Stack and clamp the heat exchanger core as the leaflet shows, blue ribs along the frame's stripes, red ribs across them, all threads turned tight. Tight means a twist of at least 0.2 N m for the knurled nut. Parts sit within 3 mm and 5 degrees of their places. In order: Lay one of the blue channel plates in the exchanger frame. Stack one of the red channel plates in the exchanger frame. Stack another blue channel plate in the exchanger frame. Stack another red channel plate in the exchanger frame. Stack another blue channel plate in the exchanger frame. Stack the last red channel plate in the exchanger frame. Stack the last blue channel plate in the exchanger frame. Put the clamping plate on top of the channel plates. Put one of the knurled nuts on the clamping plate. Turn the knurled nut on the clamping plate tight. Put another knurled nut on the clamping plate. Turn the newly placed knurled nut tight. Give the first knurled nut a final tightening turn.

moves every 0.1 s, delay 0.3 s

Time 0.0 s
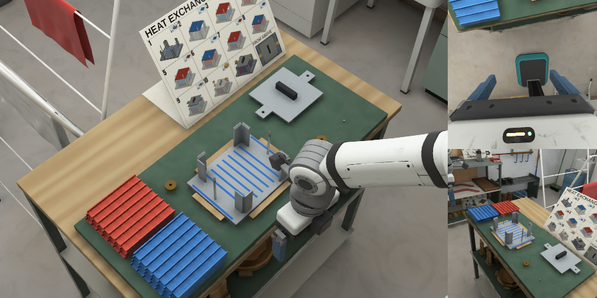C554 R536738369501600500576500565110e599625329

hold
B503500500
B511500500
B522500500
B533500500
B541500500
B546500500
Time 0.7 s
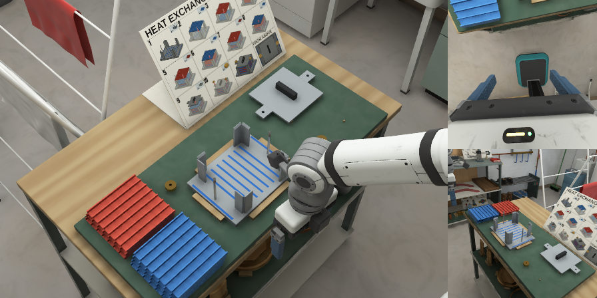C554 R534738371500600500576500565110e598625330

B547500500
B545500500
B539500500
B531500500
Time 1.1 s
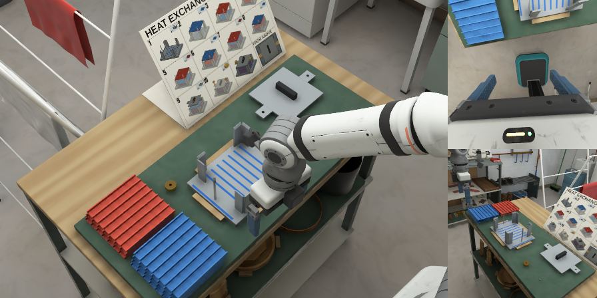C554 R521738386501600500576500565110e585625345

B520500500
hold
hold
hold
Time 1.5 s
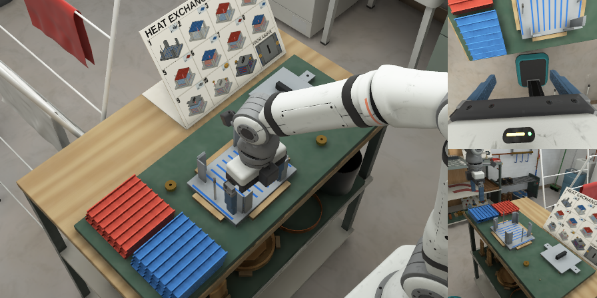C554 R513738395501600499576500565110e577625355

hold
R495504499500503500460
R491509497500507500460
R486514496500513500460
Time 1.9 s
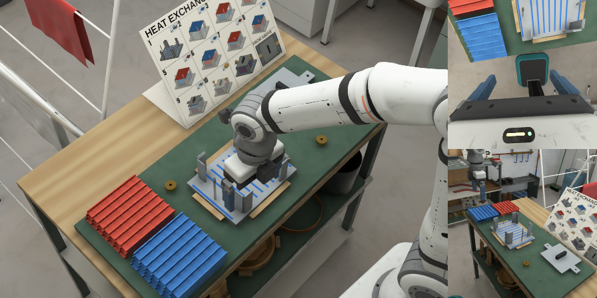C554 R513738396501600500576500565110e577625355

R483516496500517500460
R481517495500519500460
R481517494500519501460
R481517495500520501460
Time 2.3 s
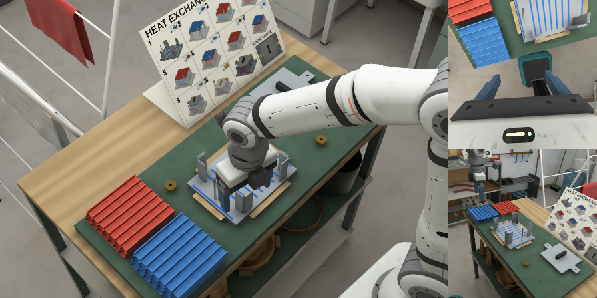C554 R509742394501600500583499555086e573626357

R482517495500520501468
R482517495500520500500
R482517495500519500500
R481517495500519501500
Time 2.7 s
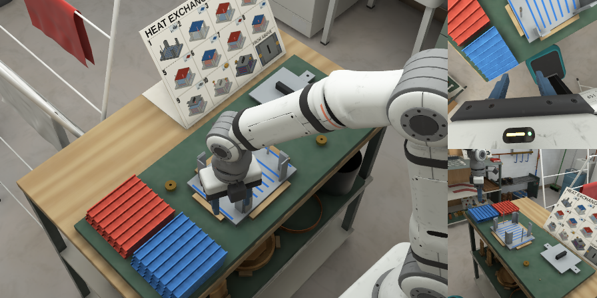C554 R500750392500600500596500527046e562629361

R482517495500520501500
R482517495500520501500
R482517495500520500500
R482518495499519500500
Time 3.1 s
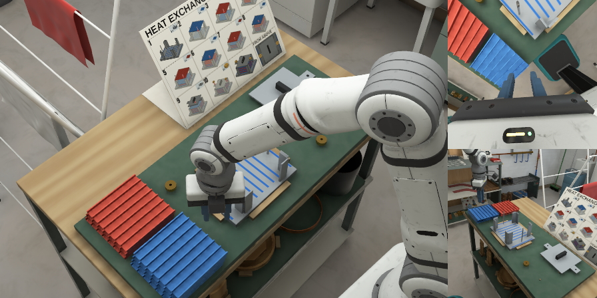C554 R493757390500600500600500500032e553632363

R481518495500519500500
R482518495500520501500
R482517495500520501500
R483518495500520501500
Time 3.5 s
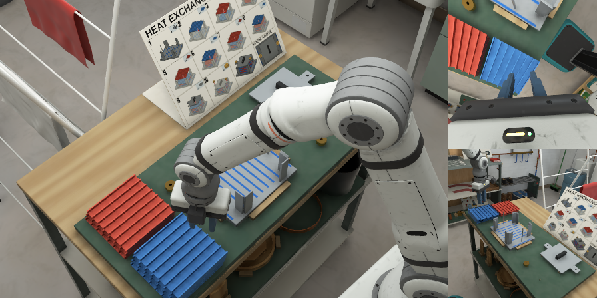C554 R486764388501600500596499473032e544637365

R483519495500519500500
R485520495500519500500
R486519496500518500500
R490518497500515501500
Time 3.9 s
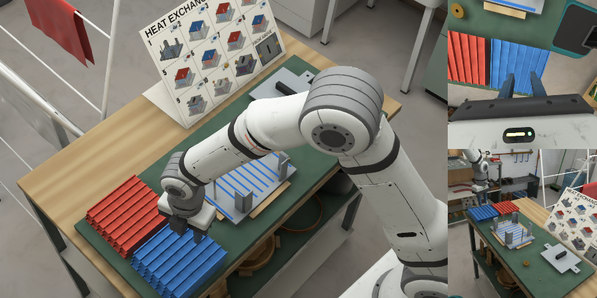C554 R480770387500600500587500450032e538641366

R494515498500510501500
R499510500
R500503500500501500500
hold
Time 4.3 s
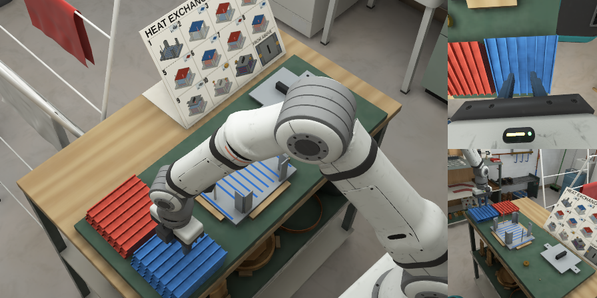C554 R474779385500600500572500431032e530647367

hold
hold
R500504500
R500508500
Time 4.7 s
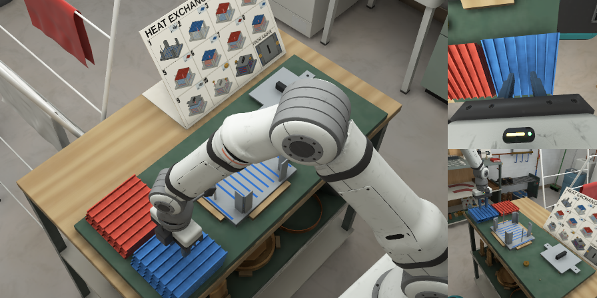C554 R474780385500600500571500430032e529647367

R500513499
R500514499
R500514500
R500511500
hold
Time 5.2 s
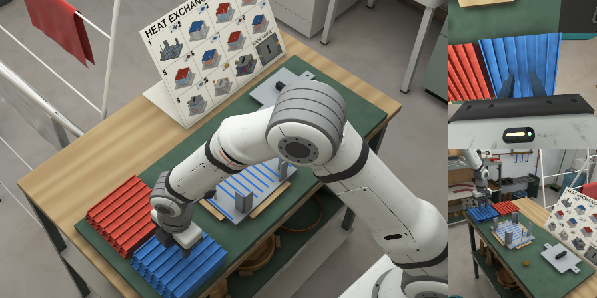C554 R474783385500600500571500430032e527649368

R500502500
hold
hold
R500501500500501500481
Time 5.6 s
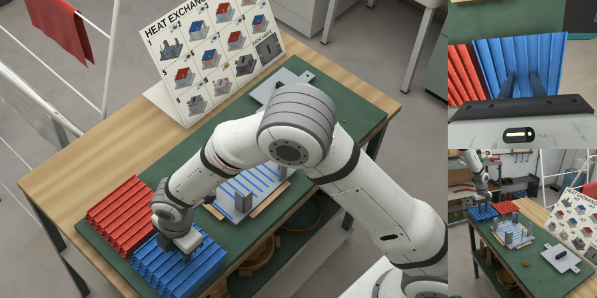C554 R474787385500600500571500430032e525651368

hold
R500501500500500500500
hold
hold
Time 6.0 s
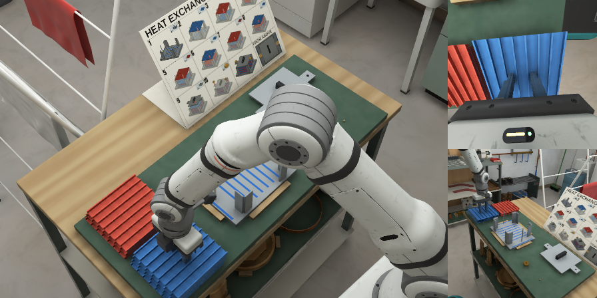C554 R474787385500600500571500429024e525651368

hold
R500497500
R500490500500499500500
R501481500500496500500
R502472501500491500500
R503467504500486500500
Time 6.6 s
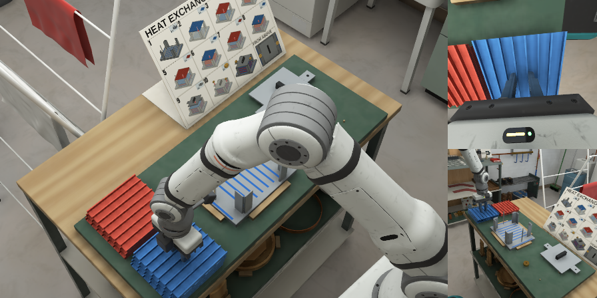C554 R474786385500600500571500430024e526651368

R505467508500482500500
R508470513500480500500
R512475518500480500500
R514480523500480500500
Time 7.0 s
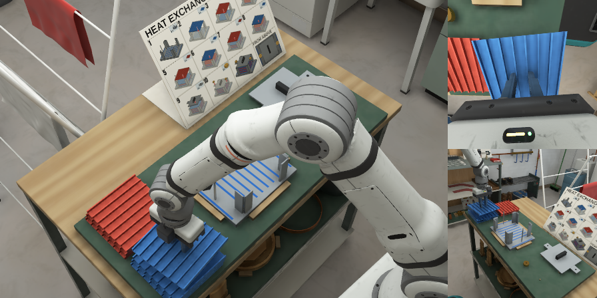C554 R475774387500600500583500444024e533644367

R516485526500480499500
R517490527501480499500
R518494528501480500500
R518497528500480500500
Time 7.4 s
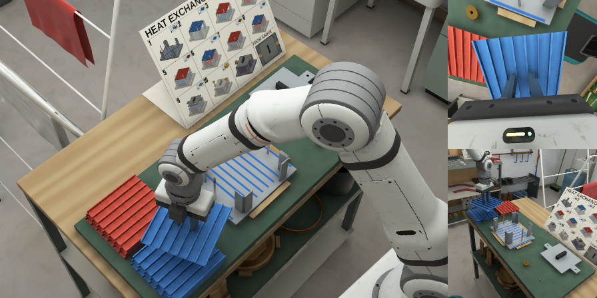C554 R481765395500600499595500469024e540640369

R518499529500480500500
R518500529501480500500
R519500529501480500500
R519500529501480499500
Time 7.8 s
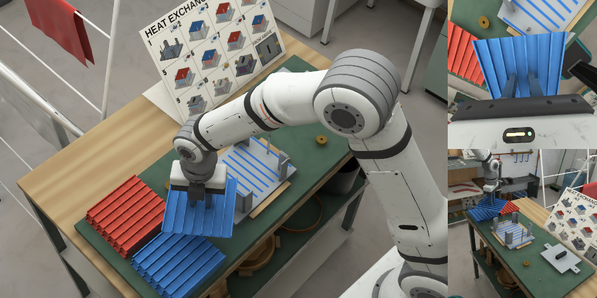C554 R488764406500600499600500496024e545639373

R518500529500481499500
R518500529500481500500
R519500528500480500500
R519500529501480500500
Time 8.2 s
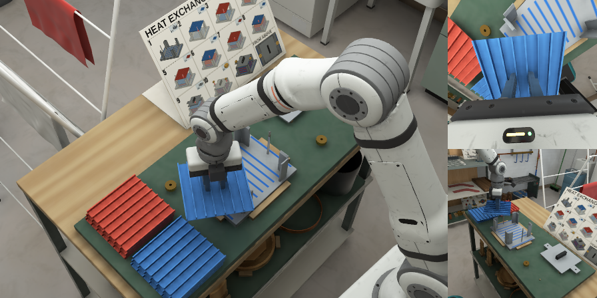C554 R494764416500600500598500521024e547639377

R518500529501480499500
R518500529501480499500
R518501528500480500500
R517501525500483500500
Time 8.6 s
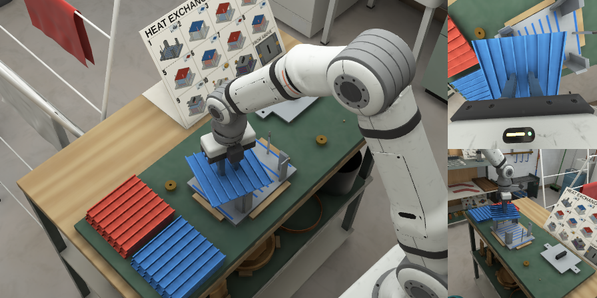C554 R503764429500600500587500550024e551640384

R513500521500487500500
R508499514501492500500
hold
hold
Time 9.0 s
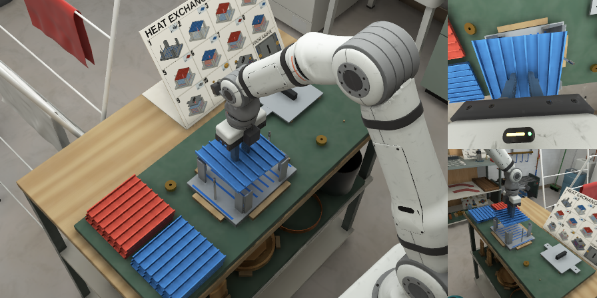C554 R509765438500600499574500568024e553641388

hold
hold
R500506499
R500514499
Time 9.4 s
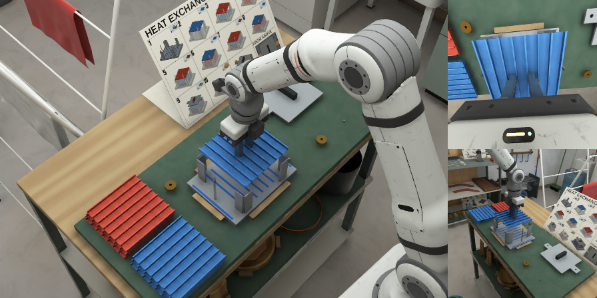C554 R510765441500600500570500571024e554641390

R499524499
R499530499
R500534500
R500534500
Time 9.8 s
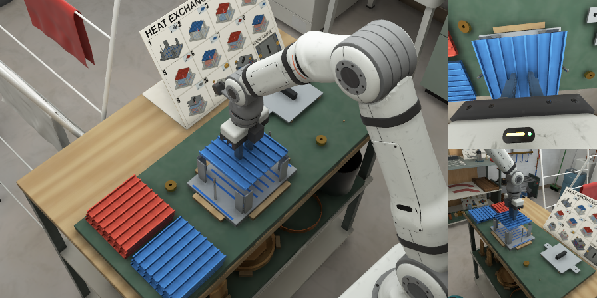C554 R510770441500600500570500571024e552643392

R500534500
R500531500
R500524500
R500515500
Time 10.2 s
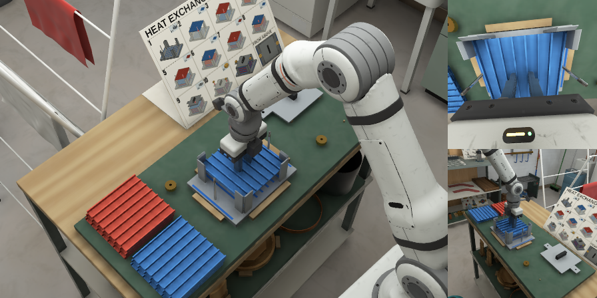C554 R510782441500600500570500571024e548648397

R500507500
hold
hold
R500501500500500500510
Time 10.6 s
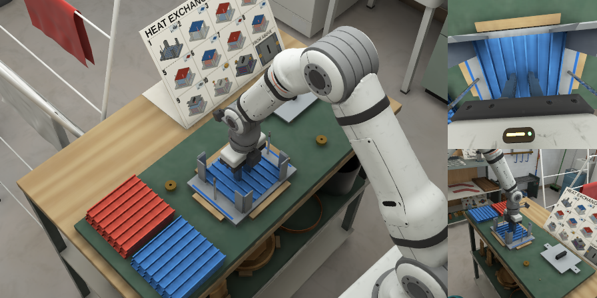C554 R510791440500600500570500571024e544654401

R500501500501500500508
hold
hold
R500499499
R500494499500499500500
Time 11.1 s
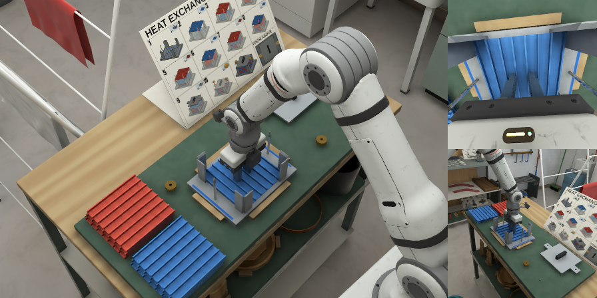C554 R510791441500600500570500571031e544654401

R500485500500498500500
R499473500500493500500
R496464498500488500500
R491461496500484500500
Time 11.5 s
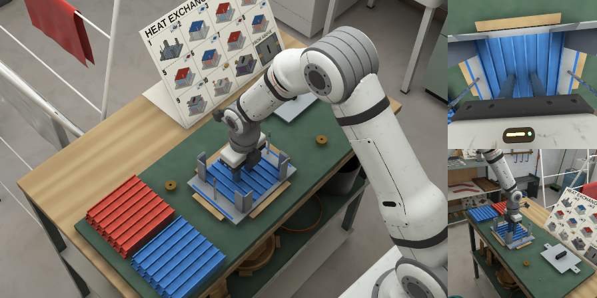C554 R510788440500600500570500572032e545653400

R486462494500481500500
R479467491500480500500
R473473488500480500500
R467480486500480500500
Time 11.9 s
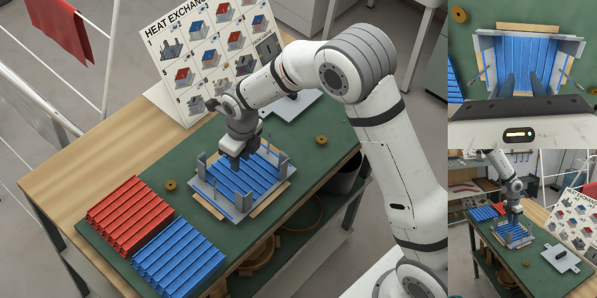C554 R507774439500600500554500584032e549645393

R464487485499480499500
R462493485499480500500
R462497485500480500500
R462498484500480500500
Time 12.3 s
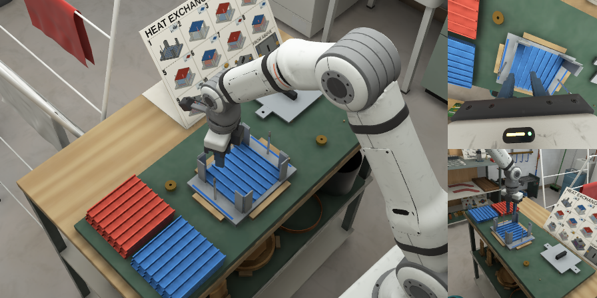C554 R496765435500600500531500595032e547644388

R462499483500480500500
R461500484500480501500
R462501484500480501500
R462502485500480500500
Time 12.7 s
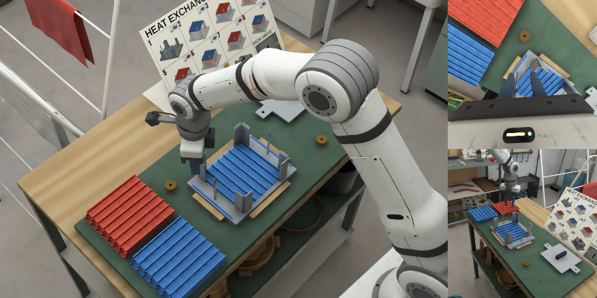C554 R479764428501600500500500600032e538648385

R462504484500480500500
R462507485500481500500
R463510485500481501500
R464514485500480501500
